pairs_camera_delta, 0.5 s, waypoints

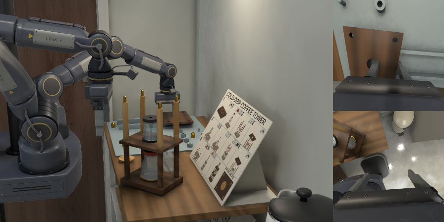R -175 37 1353, 1 96 29, -1 29 -96, 110. L 4 32 2270, 0 96 28, -98 6 -18, 49. Base. Camera 712, -1 -96 -28

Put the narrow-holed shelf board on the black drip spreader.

R: position x=+0 y=+0 z=+0 | L: position x=-1 y=-23 z=-14 rotation rx=+0.2 ry=-0.4 rz=-0.3 grip=-12
